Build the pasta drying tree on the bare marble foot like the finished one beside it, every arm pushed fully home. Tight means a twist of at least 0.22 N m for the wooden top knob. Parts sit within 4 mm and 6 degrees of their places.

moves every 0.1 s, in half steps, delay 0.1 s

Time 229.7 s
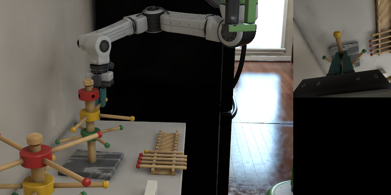C516 R455621632500600500598500479011e508546694

R498500488
R500500488
R500500492500500504500
R498500492504500524500
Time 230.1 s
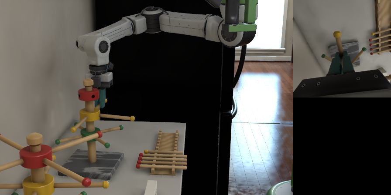C516 R455621630499600500598501479011e507546692

R498498494507498536500
R500498494500498508500
R502498494491500468500
R504500494487500446500
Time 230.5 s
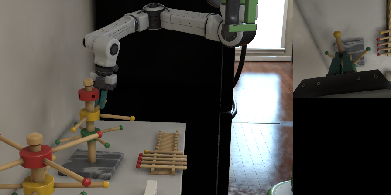C516 R455621629490600501597510479011e507545692

R504498496487500442500
R504498496487500442500
R504498496489500450500
R502500496498500490500
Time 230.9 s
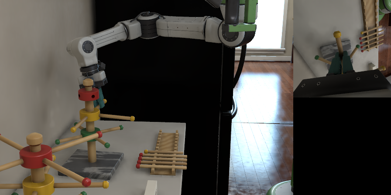C516 R455621628532594492592467480011e500554681

R498500496509500534500
R496498498513500556500
R496498498511498554500
R498498498507498534500
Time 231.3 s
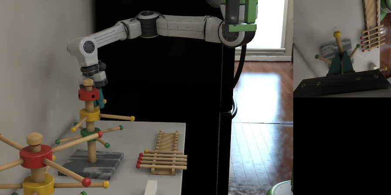C516 R455621627515599496597485479011e503548687

R500498500
hold
hold
R500498498
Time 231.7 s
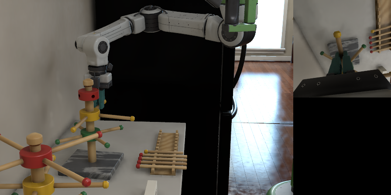C516 R454621627500600499598500479011e505545690

R500498494
R498500488500500500500
R498500484
R498500486
